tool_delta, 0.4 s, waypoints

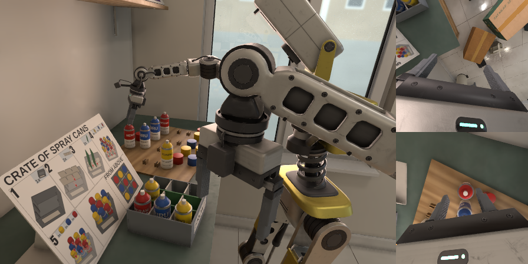R -283 412 1108, -27 96 -10, -32 1 95, 63. L 64 258 327, 0 100 0, 68 0 -73, 110. Base. Camera 566, 2 38 92, 100 -6 0

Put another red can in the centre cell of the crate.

R502509500499500500500 L500500500 B500500500
